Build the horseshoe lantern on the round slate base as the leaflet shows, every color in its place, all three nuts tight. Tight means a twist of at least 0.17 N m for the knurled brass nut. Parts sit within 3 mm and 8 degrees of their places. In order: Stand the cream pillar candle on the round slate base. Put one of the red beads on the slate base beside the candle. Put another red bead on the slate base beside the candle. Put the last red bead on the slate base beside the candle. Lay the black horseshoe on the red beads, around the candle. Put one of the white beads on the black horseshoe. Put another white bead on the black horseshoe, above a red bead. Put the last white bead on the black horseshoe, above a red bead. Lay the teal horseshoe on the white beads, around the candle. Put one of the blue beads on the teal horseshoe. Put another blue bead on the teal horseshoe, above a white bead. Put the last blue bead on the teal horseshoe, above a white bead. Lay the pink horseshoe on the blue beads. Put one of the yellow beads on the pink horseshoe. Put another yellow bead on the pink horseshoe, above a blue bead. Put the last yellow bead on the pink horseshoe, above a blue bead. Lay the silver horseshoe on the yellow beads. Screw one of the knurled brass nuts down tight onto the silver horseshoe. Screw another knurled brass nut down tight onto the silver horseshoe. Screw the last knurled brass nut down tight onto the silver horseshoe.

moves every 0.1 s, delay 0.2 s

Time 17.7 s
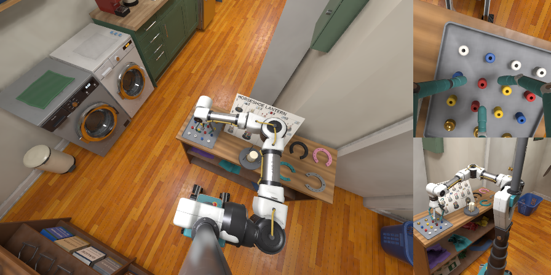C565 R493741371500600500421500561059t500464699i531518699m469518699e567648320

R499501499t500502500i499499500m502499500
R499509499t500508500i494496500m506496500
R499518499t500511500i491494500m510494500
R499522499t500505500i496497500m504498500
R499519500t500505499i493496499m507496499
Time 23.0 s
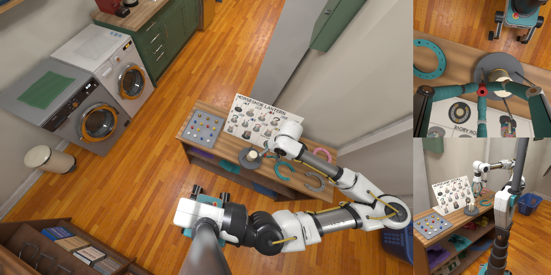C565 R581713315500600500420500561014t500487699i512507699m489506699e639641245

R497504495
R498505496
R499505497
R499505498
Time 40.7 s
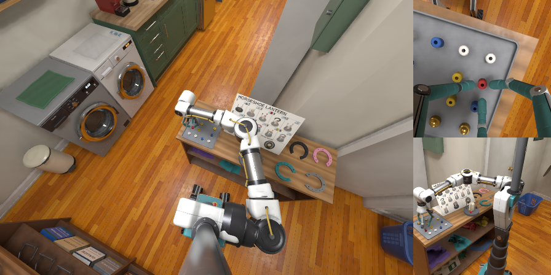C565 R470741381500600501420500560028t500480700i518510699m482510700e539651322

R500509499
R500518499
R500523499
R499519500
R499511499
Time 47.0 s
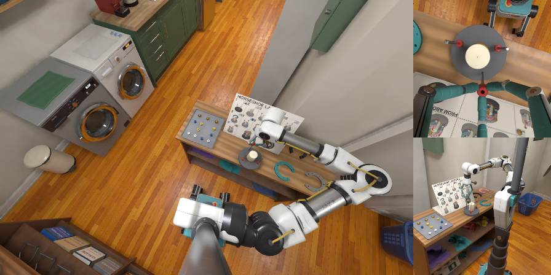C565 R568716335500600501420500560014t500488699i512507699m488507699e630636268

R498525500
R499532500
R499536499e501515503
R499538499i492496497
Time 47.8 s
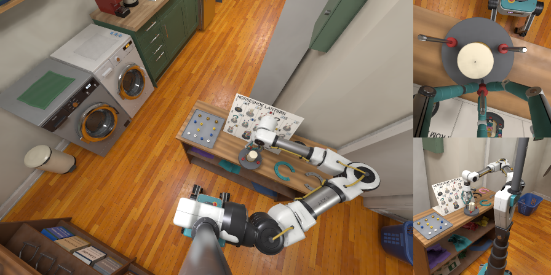C565 R568737336500600500420500560014t500488699i512507699m488507699e631646271

hold
hold
hold
R499499500
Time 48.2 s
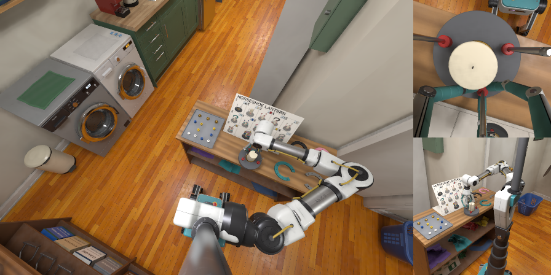C565 R568743336500600500420500560014t500487699i512507699m488507699e630648272

hold
Rt500504499i494497498m507497498
R499499499t500501499i498499499m502499499
R499500499t500499500i501500500m499500500
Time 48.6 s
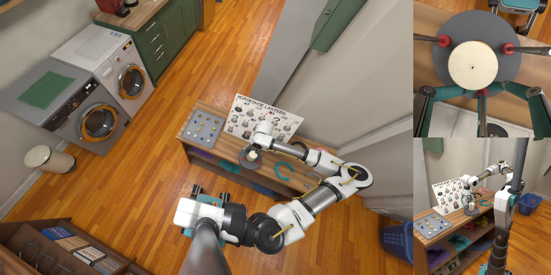C565 R568743336500600501420500560014t500487699i512507699m488507699e630648272

Rt500499500i501501500m499501500
R499498499t500498500i501501500m498501500
R498485500t500497500i502501500m498501500
R498468500t500494500i505503500m495502500e501484494
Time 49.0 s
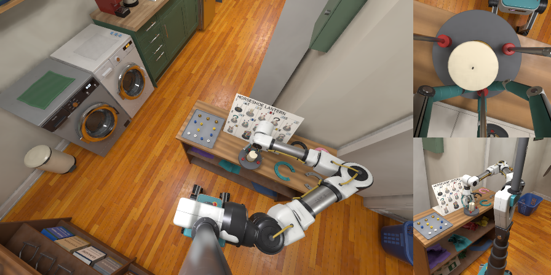C565 R568744336500600501420500560018t500486699i513508699m486508699e630648272

R498448499500499500500t500489500i509505500m491505500e501474491
R500434498500497500500t500485500i513507500m487507500
R503427497499491500500t500483500i515508500m485509500
R511430495499484500500t500483500i515509500m485509500
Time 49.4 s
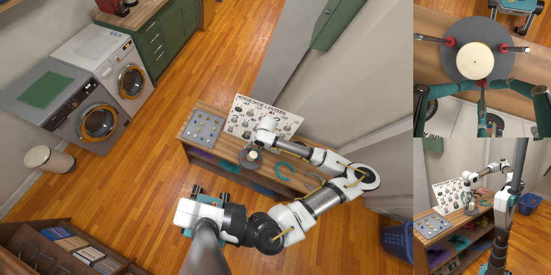C565 R568728335500600501419499559040t500473699i523513699m477513699e631640269

R531450490499477499500t500484500i515509500m485509500
R553472486499474499500t500484500i515509500m485509500e518503456
R568492484499471500500t500483500i515509500m485509500e521514448
R574501486500469500500t500483500i515509500m485509500e518518450
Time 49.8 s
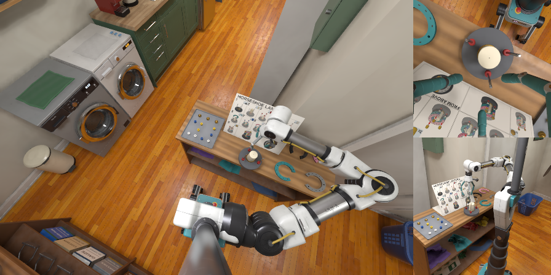C565 R578709333500600501408500538085t500451699i542525700m457525700e634636259

R575504491500467499500t500483500i515508500m485509500e513518459
R575503497500466499500t500484500i515508500m485508500e509515468
R575502504500465498500t500489500
R574501508500465498500
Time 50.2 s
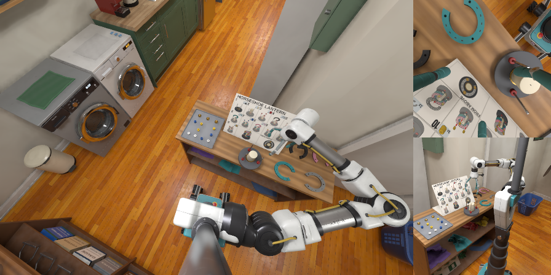C565 R604710330499600501400499501131t500428700i562536700m437536700e639642245

R574501512500465498500
R574501514500466499500
R573507514500467499500e499503510
R569516514501468499500e498502512
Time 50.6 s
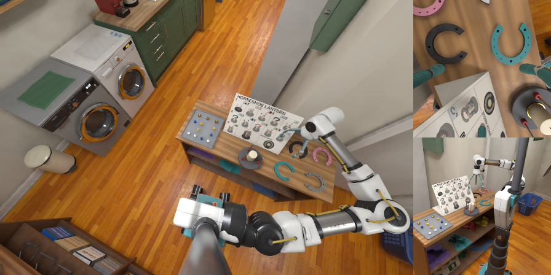C565 R631711334499600500408499460142t500423700i567538700m433538700e639645243

R558533512501470498500
R546548510501473498500
R530557507501477498500
R516556504501481499500
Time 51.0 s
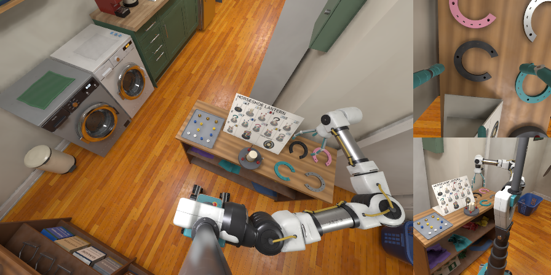C565 R652721339499600500429499430142t500423700i567538700m433538700e639646247

R505546501501488499500
R501532499501494499500
R499517499
R498507499
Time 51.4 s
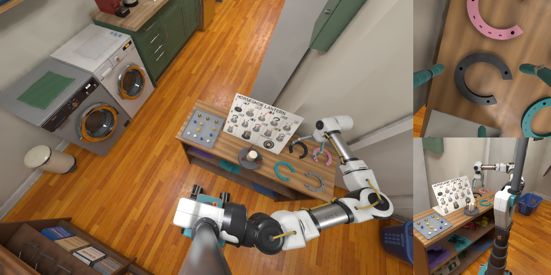C565 R657739340500600500442500418142t500423700i567538700m433538700e638652250

hold
hold
hold
R498512500
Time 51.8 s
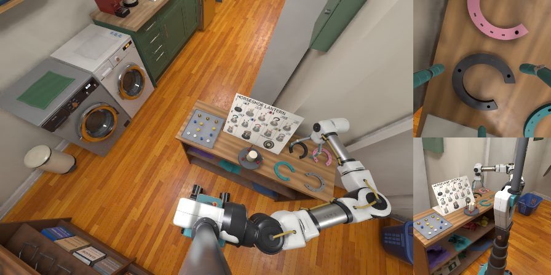C565 R657741340500600500442500418142t500423700i567538700m433538700e638652250

R498524500e498505507
R498528499
R499520499
R499510499
hold
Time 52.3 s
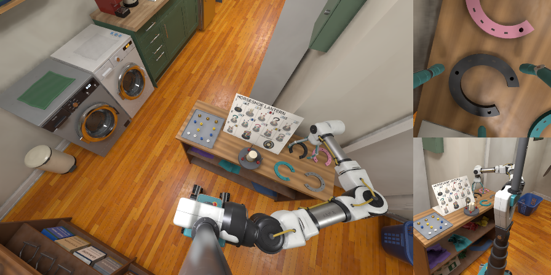C565 R657750340500600500442500418142t500423700i567538700m433538700e638655251

hold
hold
hold
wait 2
R498497499
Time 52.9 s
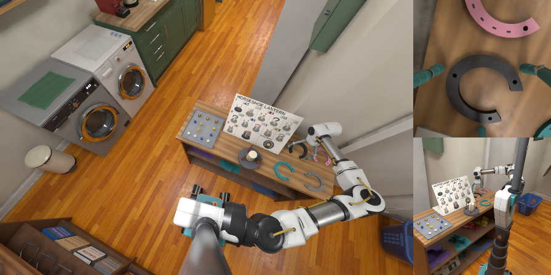C565 R657752340500600501442500418142t500423700i567538700m433538700e638656252

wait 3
Rt500503500i498499500m502499500
Rt500508500i493496500m507496500
Rt500512500i490495500m510495500
Rt500501500i499499500m501500500
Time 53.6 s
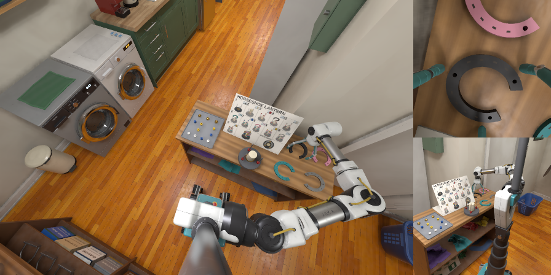C565 R657751340500600501442500418135t500426700i564537700m435537700e638656252

Rt500508501i491495501m509495501
Rt500508500i490494500m510494500
Rt500509500
Rt500507500i490495500m509495500
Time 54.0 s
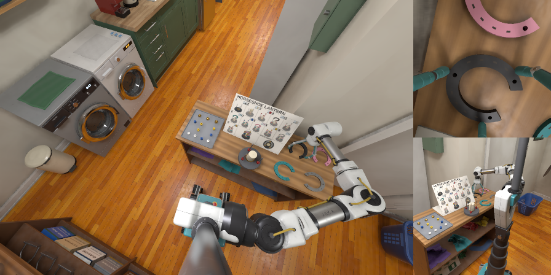C565 R657751340500600501442501418119t500435700i558533700m443533700e638655252

R499498499t500508500i489494500m511494500
R499486499t500509500i487493500m512493500
R498471499t500510500m513493500
R496449499t500501500i494498500m505498500
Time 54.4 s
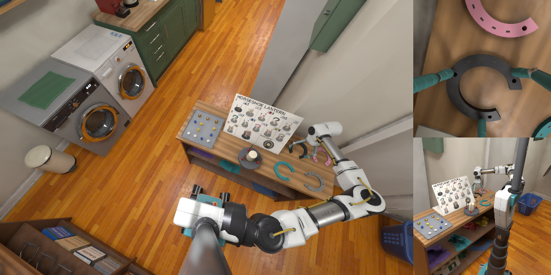C565 R657750340500600500442500418102t500444700i551529700m449528700e638655251

R493436497500501500500t500492500i509505500m491505500
R489430497500506500500t500488500i513508500m487508500
R490449497499507500500
hold
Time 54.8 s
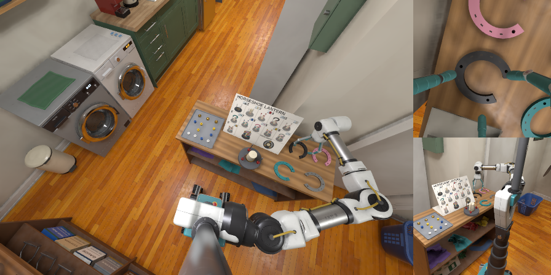C565 R655731340500600501441501419106t500440700i551530700m449529700e639651248

Re498495504
hold
hold
hold
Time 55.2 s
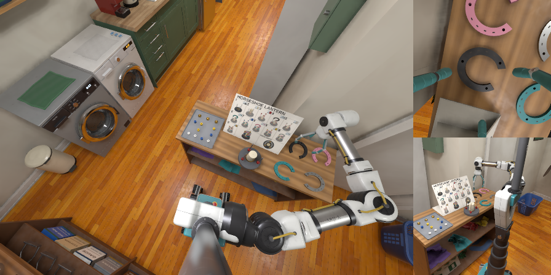C565 R654725340500600500437500422115t500436700i555532700m445532700e639649248

hold
R503507500500499500500t500495500i504502500m496502500e500508503
R507517501t500490500i509505500m491505500
R508532501500497500500t500488500i511506500m489506500
R506540501500496500500
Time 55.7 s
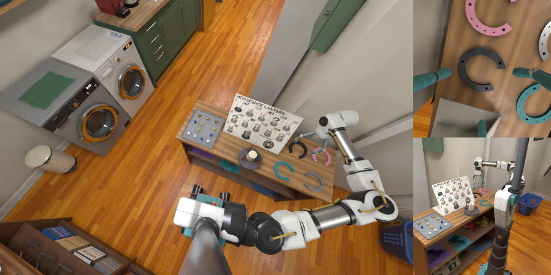C565 R655726340500600500438500422121t500433700i558534700m442533700e639649249

R502538499500496500500
R500529499501496499500
R499516499
hold
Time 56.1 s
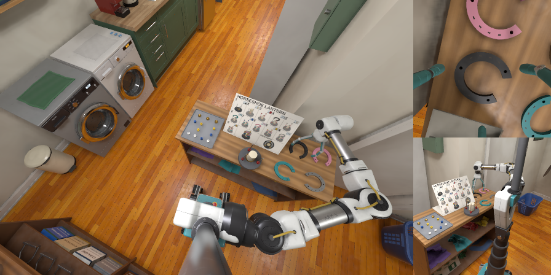C565 R657738340499600499441499419142t500423700i567539700m433539700e638653250

R498500499500500500500
hold
hold
R499512500
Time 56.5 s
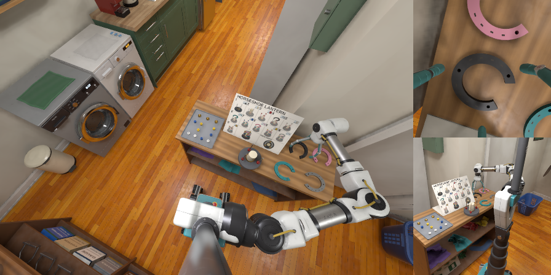C565 R657741340500600500442500418142t500423700i567539700m433539700e638654250

R499525500
R499528499e498506506
R499520500
R498509499
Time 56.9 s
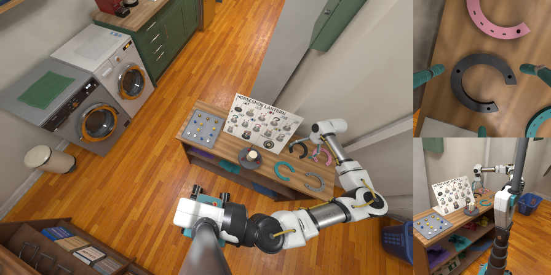C565 R657747340500600500442500418142t500423700i567539700m433539700e638656251

hold
hold
hold
hold
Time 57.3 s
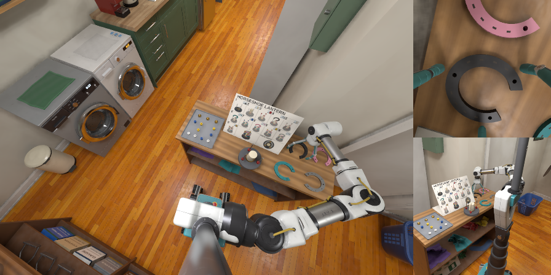C565 R657751340500600500442500418142t500423700i567539700m433539700e638656252

Rt500505500i496497500m504498500
Rt500510500i491495500m509495500
Rt500511500i490494500m510494500
Rt500503500i496498500m504498500
Rt500509501i488493501m512493501
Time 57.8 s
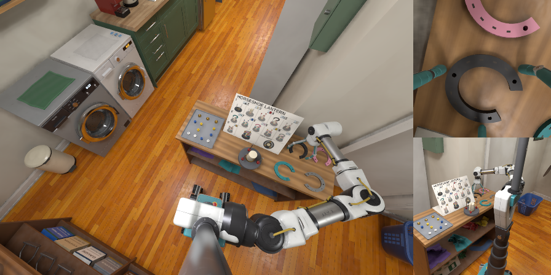C565 R657751340500600500442500418127t500430700i561535700m439535700e638656252

Rt500519500i476486500m524486500
Rt500524499i470483499m529483499
Rt500516500i479488500m521488500
R499494499t500516499i478489499m522489499
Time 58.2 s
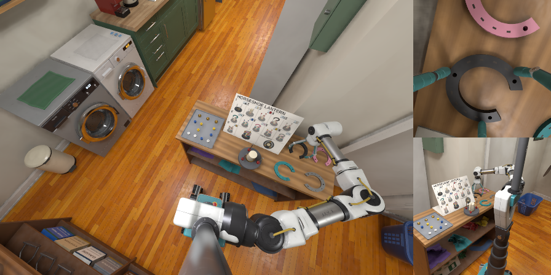C565 R657750340500600500442500418110t500439700i554530700m446530700e638656252

R499481499t500511500i484492500m515492500
R498461499t500507500i489495500m511495500
R495439499t500504500i492496500m507496500
R490426498501504500500t500501500i494498500m505498500
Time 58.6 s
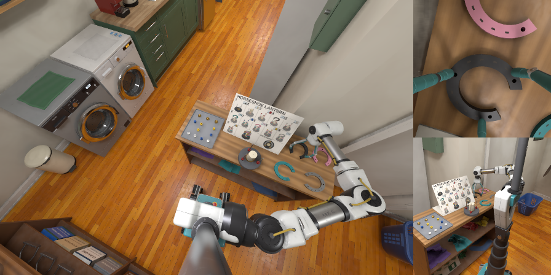C565 R657746340500600500442500418110t500440699i554530700m446531700e638655250

R485426496500510500500t500491500i510506500m491506500
R477432494499517500500t500492500m491506500e499480493
R479454495499515500500
hold
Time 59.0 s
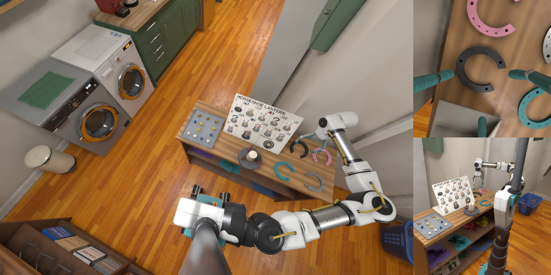C565 R653721339500600501434501425112t500437700i554531700m446531700e639648247

hold
hold
hold
R506504501500499500500t500495500i504502500m496502500
